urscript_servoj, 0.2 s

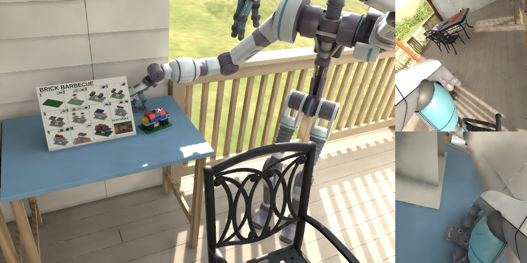R joints -5 39 37 81 32 -53 23, 416 -864 780, 11 4 -99, 61 -79 3, 29, tips 24 24 133, 25 93 135, 9 54 92. L joints 126 15 -82 87 -102 94 -109, 683 -127 1478, 0 0 -100, -100 0 0, 119, tips 21 14 152, 30 -130 154, 6 -130 154. Torso joints 552. Base. Camera 1707 310 1803, -72 -41 -56, -53 84 7
servoj([-0.0794, 0.6762, 0.6403, 1.4093, 0.5565, -0.9239, 0.3997]) # right
rq_move(194) # right
set_thumb([0.024, 0.024, 0.133]) # right
set_index([0.025, 0.093, 0.135]) # right
set_middle([0.009, 0.054, 0.092]) # right
servoj([2.1974, 0.2587, -1.4241, 1.5191, -1.7747, 1.6486, -1.9013]) # left
rq_move(0) # left
set_thumb([0.021, 0.014, 0.152]) # left
set_index([0.030, -0.130, 0.154]) # left
set_middle([0.006, -0.130, 0.154]) # left
set_torso([0.552])
set_base([0.000, 0.000, 0.0000])

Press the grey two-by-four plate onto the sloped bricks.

servoj([-0.0793, 0.6743, 0.6428, 1.4099, 0.5579, -0.9235, 0.4018]) # right
rq_move(193) # right
